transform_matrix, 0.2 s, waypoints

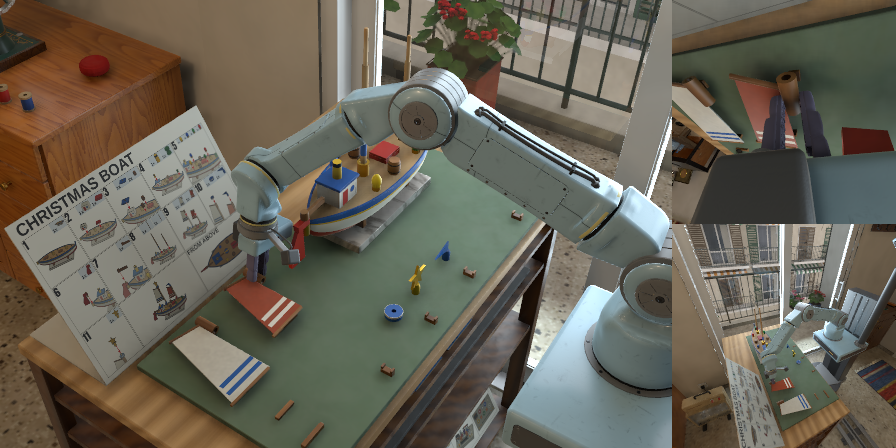R 691 168 53, 0 21 -98, -2 -98 -21, 15. Base. Camera -31 942 1054, 44 -62 -65, -82 -57 0
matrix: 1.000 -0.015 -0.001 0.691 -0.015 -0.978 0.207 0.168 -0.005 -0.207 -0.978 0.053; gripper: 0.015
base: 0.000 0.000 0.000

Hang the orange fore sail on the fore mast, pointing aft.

matrix: 0.998 0.010 0.055 0.686 -0.001 -0.983 0.185 0.164 0.055 -0.185 -0.981 0.102; gripper: 0.008
